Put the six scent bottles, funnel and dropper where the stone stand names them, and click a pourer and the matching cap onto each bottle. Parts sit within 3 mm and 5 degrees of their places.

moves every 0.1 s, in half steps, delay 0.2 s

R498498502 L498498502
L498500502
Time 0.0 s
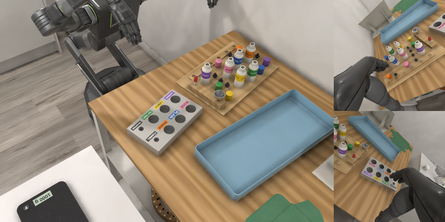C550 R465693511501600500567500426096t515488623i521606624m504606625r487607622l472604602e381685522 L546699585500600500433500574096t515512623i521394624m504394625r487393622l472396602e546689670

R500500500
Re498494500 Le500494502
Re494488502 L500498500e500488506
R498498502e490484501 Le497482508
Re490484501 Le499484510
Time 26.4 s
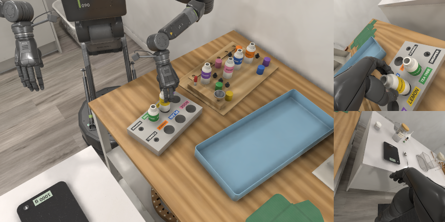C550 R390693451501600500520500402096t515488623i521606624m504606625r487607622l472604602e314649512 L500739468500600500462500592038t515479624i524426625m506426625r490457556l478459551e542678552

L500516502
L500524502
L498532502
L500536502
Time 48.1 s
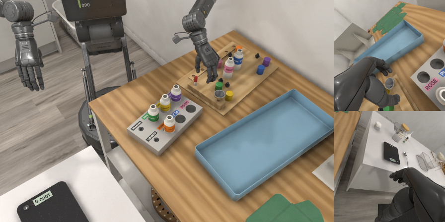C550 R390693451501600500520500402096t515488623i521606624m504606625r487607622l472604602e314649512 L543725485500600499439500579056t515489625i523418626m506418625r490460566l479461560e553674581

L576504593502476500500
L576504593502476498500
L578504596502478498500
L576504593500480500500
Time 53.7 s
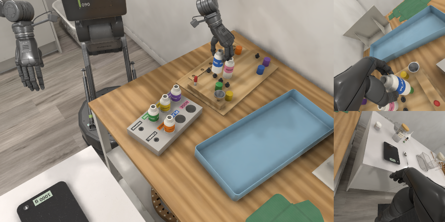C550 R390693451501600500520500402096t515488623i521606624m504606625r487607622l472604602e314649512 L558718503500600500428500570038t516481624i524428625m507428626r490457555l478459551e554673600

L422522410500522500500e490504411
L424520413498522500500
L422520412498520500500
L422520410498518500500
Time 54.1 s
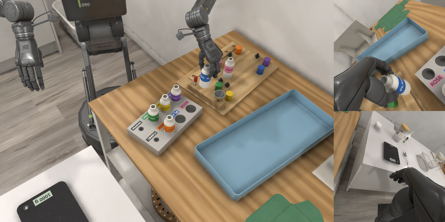C550 R390693451501600500520500402096t515488623i521606624m504606625r487607622l472604602e314649512 L543723485500600501440499580038t516481624i524428625m507428626r490457555l478459551e553675582

L422524412500516500500
L424526413500514500500
L426532417498510500500e454512411
L433538423498506500500
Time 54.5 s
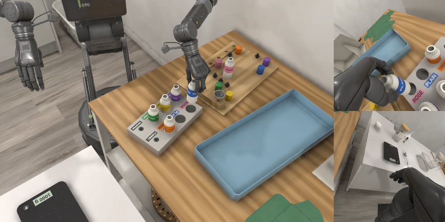C550 R390693451501600500520500402096t515488623i521606624m504606625r487607622l472604602e314649512 L528728468500600501450499587038t516481624i524428625m507428626r490457555l478459551e548677564

L455542451
L478544476
L496528496
L500510502
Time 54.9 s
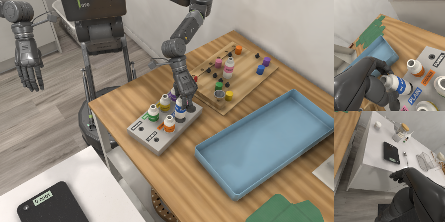C550 R389693450501600500520500402096t515488623i521606624m504606625r487607622l472604602e314649512 L517736454500600501454499589038t516481624i524428625m507428626r490457555l478459551e540680549

hold
hold
hold
hold
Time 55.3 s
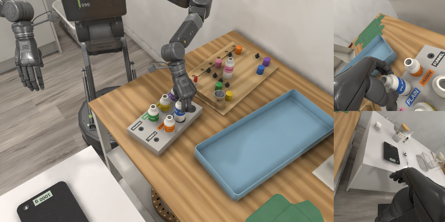C550 R390693451501600500520500402096t515488623i521606624m504606625r487607622l472604602e314649512 L517739454500600500454500589038t516481624i524428625m507428626r490457555l478459551e539682548

hold
L502496504
hold
L502496504
hold
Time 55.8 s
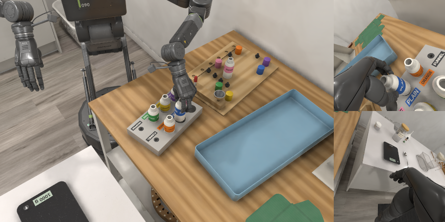C550 R390693451501600500520500402096t515488623i521606624m504606625r487607622l472604602e314649512 L517739454500600500454500589038t516481624i524428625m507428626r490457555l478459551e539682548

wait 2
L500502500500500496500
L500506500500500494500
L498512500500500494500
L498514502
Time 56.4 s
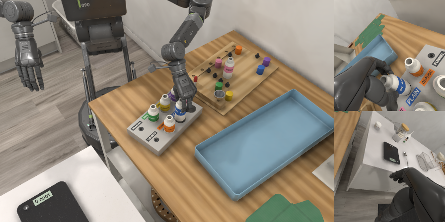C550 R390693451501600500520500402096t515488623i521606624m504606625r487607622l472604602e314649512 L517739454500600500454500589038t516481624i524428625m507428626r490457555l478459551e539682548

L498524502
L500532502
L500536502
L500530502
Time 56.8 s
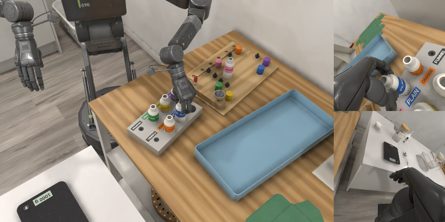C550 R390693451501600500520500402096t515488623i521606624m504606625r487607622l472604602e314649512 L517742454503600501453501589038t516481624i524428625m507428626r490457555l478459551e538684547

L500516502t501482497m500510496
hold
hold
L500496502t501486498i499507499m499507498
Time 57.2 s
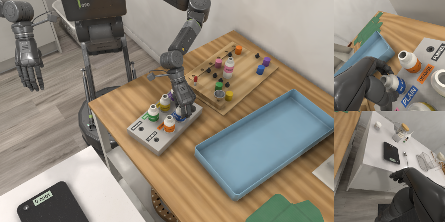C550 R390693451501600500520500402096t515488623i521606624m504606625r487607622l472604602e314649512 L517748454503600501454501589038t516481624i524428625m507428625r490457555l478459551e537687547

Lt500495500i500502500m500502500
L500494502t500501500i500499500m500499500
L500492502i500498500m500499500
L500470502t500501500i500498500m500498500
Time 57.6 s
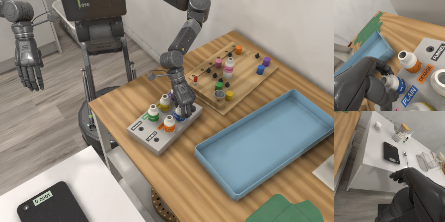C550 R390693451501600500520500402096t515488623i521606624m504606625r487607622l472604602e314649512 L517748454503600501454501589039t515482625i524428626m506428625r490457555l478459551e537687547

L502444504t500499500i500500499m500501500e508472505
L511418515t500502500i500497500m500497500e517458515
L524410532t500507500i500491500m500491500r500502504l500500502
L544422557500496500500t500506500l500501503
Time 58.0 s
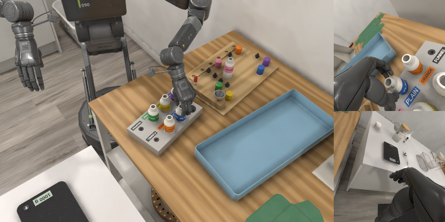C550 R390693451501600500520500402096t515488623i521606624m504606625r487607622l472604602e314649512 L518742454503600500453501588041t515483625i524427625m507427625r490457555l478459551e538684548

L561442576500492500500r500502507l501502506
L572468589500488500500r500500504l500501504
L574482591500484502500i499500500r500500503l500500502
L574494591500480502500r500500502l500500502
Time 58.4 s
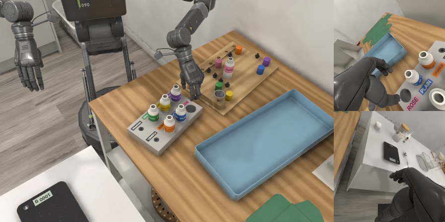C550 R389693451501600500520500402096t515488623i521606624m504606625r487607622l472604602e314649512 L527728466503600500451501587056t515489625i524418625m507418626r490459561l478460555e545678557

L576498591500476502500t500499500r500500502
L574502591500476502500r500500502
L574500591500474502500r500500502l501500502
L574500593502474500500
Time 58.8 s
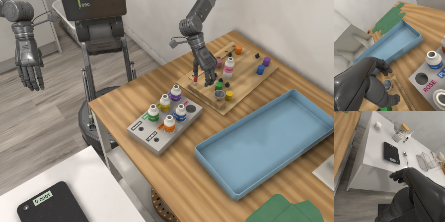C550 R390693451501600500520500402096t515488623i521606624m504606625r487607622l472604602e314649512 L541727483502600500439501579056t515489625i523418625m507418626r490459564l478460558e552677575

L574500593502474500500r500501501
L572502591500476502500
L572502591500476502500
L574502591500478500500
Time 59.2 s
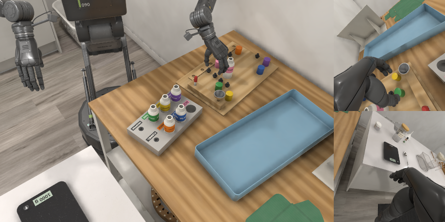C550 R390693451501600500520500402096t515488623i521606624m504606625r487607622l472604602e314649512 L556728501501600500426501568056t515489625i523418625m507418626r490459566l479461559e554676593

L574502591500482500500
L572506589500488500500
L566508585500492500500e485492575
L548516561500496500500e486498551
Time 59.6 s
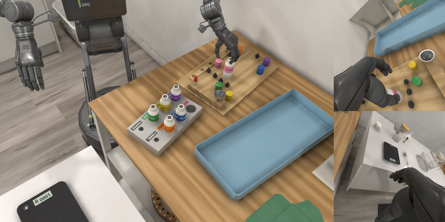C550 R390693451501600500520500402096t515488623i521606624m504606625r487607622l472604602e314649512 L570729518500600500418500557056t515489625i523418625m507418626r490460566l479460559e553673609

L529520538
L511516515
L502506504
hold
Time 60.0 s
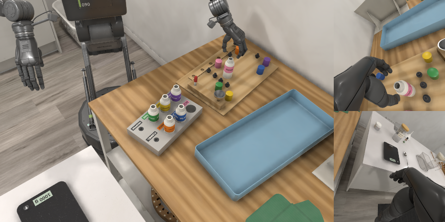C550 R390692451501600500520500402096t515488623i521606624m504606625r487607622l472604602e314649512 L579732529500600500417500555056t515489625i523418625m507418626r490460566l479460559e551672621

hold
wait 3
L496498498
hold
L496498498
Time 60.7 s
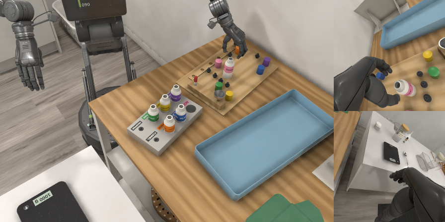C550 R390693451501600500520500402096t515488623i521606624m504606625r487607622l472604602e314649512 L579733529500600500416500555056t515489625i523418625m507418626r490460566l479460559e550672621

hold
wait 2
L498516500
L498536500
L498556500
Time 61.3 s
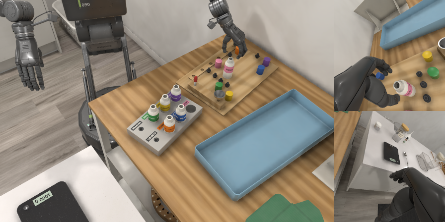C550 R390693451501600500520500402096t515488623i521606624m504606625r487607622l472604602e314649512 L579733529500600500416500555056t515489625i523418625m507418626r490460566l479460559e551672621

L498560500
L498554500
L498542502t500498500i500503500m500503500
L498526500t500492500i500508500m500509500
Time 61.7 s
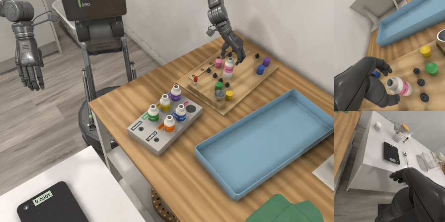C550 R390693451501600500520500402096t515488623i521606624m504606625r487607622l472604602e314649512 L579744529500600500417500555056t515489625i523418625m507418626r490460566l479460559e551672619

L496516500t500489500i500512500m500512500
Lt500489500i500511500m500511500
Lt500500499i500505500m500502500
Lt500496499i500502499m500502499
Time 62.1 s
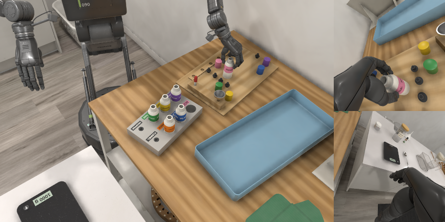C550 R390693451501600500520500402096t515488623i521606624m504606625r487607622l472604602e314649512 L579749529500600500416500555040t515482625i523427626m507426626r490460566l479460559e552673617

Lt501488498i499504499m500505498r500500498l500500498
Lt501481496i499506498m499508497r500500497
L498494500t501481496i499507498l501500497
L496474498t501481496i499509498m500509497r500500497
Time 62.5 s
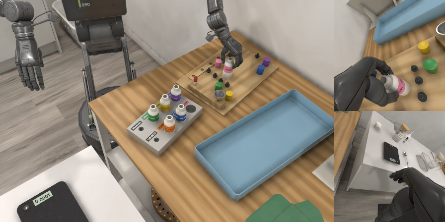C550 R390693451501600500520500402096t515488623i521606624m504606625r487607622l472604602e314649512 L579749529500600500417500555039t515482625i524428625m507427625r490460565l479460559e552673617

L493448491t501482496r500500497l501500498
L474430470500502500500l500500498
L454430445500504500500r500500497l500500498
L435446423500508500500
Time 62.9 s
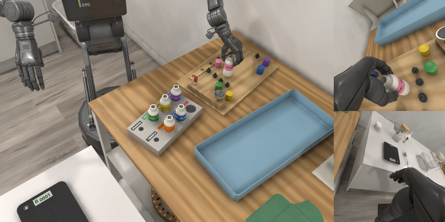C550 R390693451501600500520500402096t515488623i521606624m504606625r487607622l472604602e314649512 L578743528500600500416500555038t515480624i523428625m507427625r490460561l479460556e551673618

L430466415502512500500r500499497l500499498
L424482409502518500500
L424490409500522500500
L424494411500524500500r499499498l500499498
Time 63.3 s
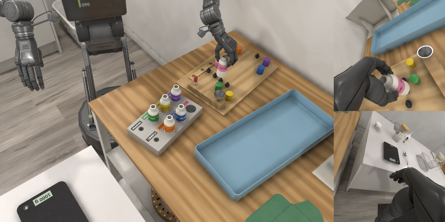C550 R390693451501600500520500402096t515488623i521606624m504606625r487607622l472604602e314649512 L566734514500600500420500560038t515480624i524428625m507427625r490460558l479460553e553674609

L424496411498524500500e500506414
L422496410498524500500
L424496411498524500500r500498499
L424498411500522500500
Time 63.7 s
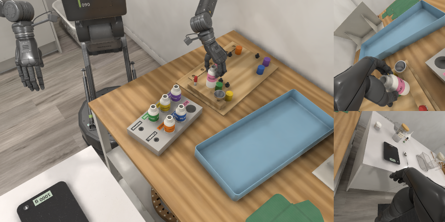C550 R390693451501600500520500402096t515488623i521606624m504606625r487607622l472604602e314649512 L552734496500600500430500572038t515480624i524428625m507427625r490459556l478459551e554676593

L424500413500518500500
L424502413500514500500
L429504419498510500500e470504412
L450514444
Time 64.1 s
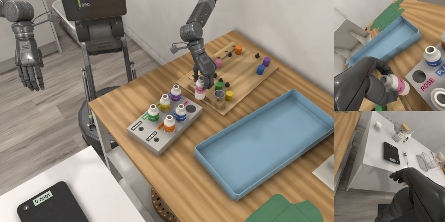C550 R390693451501600500520500402096t515488623i521606624m504606625r487607622l472604602e314649512 L537734479500600501441499581038t515480624i524428625m507427625r490457556l478459551e552678575

L474522472
L492522493
hold
L500498502
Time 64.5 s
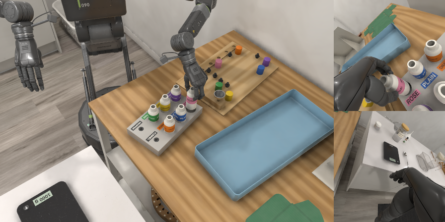C550 R389693451501600500520500402096t515488623i521606624m504606625r487607622l472604602e314649512 L529738468500600500444500583038t515480624i524428625m507427625r490457556l478459551e547679562

hold
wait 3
L502496504
hold
hold
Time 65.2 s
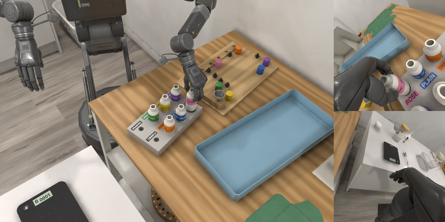C550 R390693451501600500520500402096t515488623i521606624m504606625r487607622l472604602e314649512 L529739468500600500443500583038t515480624i524428625m507427625r490457556l478459551e547680561

hold
L498502500
L498506500500500498500
L498512500
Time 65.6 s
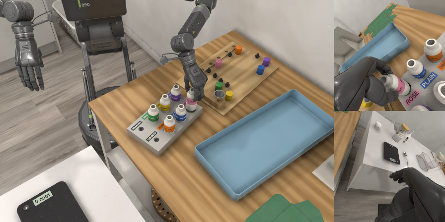C550 R390693451501600500520500402096t515488623i521606624m504606625r487607622l472604602e314649512 L529739469500600500443500582038t515480624i524428625m507427625r490457556l478459551e547680562

L500516502
L500524502
L498532502
L498534502
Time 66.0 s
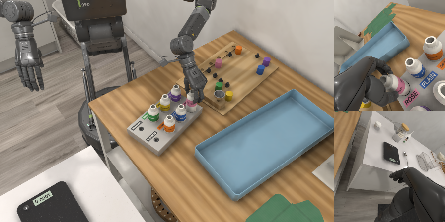C550 R390693451501600500520500402096t515488623i521606624m504606625r487607622l472604602e314649512 L529742468501600500443500583038t515480624i524428625m507427625r490457556l478459551e547681561

L498530502
L498516502
hold
L500498502
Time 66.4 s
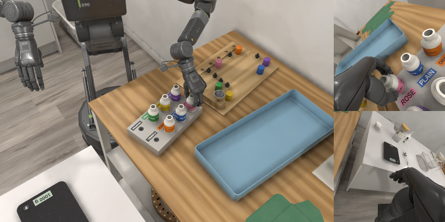C550 R390693451501600500520500402096t515488623i521606624m504606625r487607622l472604602e314649512 L529748468501600500444500583038t515480624i524428625m507427625r490457556l478459551e546684561

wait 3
L500496502t501487498i499507499m499507498
L500494502t500496500i500502500m500503500
Lt500501500i500499500m500499500
L498490502t500501500
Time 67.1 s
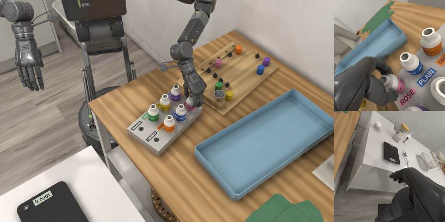C550 R390693451501600500520500402096t515488623i521606624m504606625r487607622l472604602e314649512 L529748468501600500443500583038t515481624i524428625m506427625r490457556l478459551e546684561

L498468502t500501500i500498500m500498500
L504444504t500499500i500500499m500500499
L531432514t500502500i500497500m500497500
L564438529500498500500t500508500i500491500m500491500r500502504l500500502e521470544
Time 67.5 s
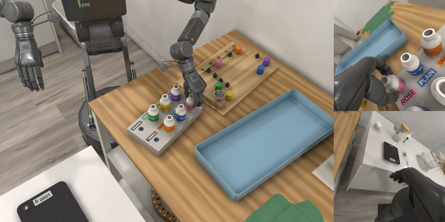C550 R390693451501600500520500402096t515488623i521606624m504606625r487607622l472604602e314649512 L529747469501600500443500582042t515483625i524426625m506426625r490457556l478459551e546683561

L593466541t500509500i500490501m500490501r500501504l500501503e524476558
L607492544500496502500m500493500r500502507l501502506
L611512546500494502500i500497500
L605516543r500500504l500500503
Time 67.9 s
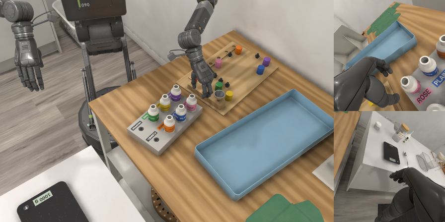C550 R389693451501600500520500402096t515488623i521606624m504606625r487607622l472604602e314649512 L539736473501600500443501582055t515489625i524418625m507418626r490458559l478459553e550678568

L574524533r500500502l500500502
L543530521r500500502l500500502
L514522507
Lr500500502
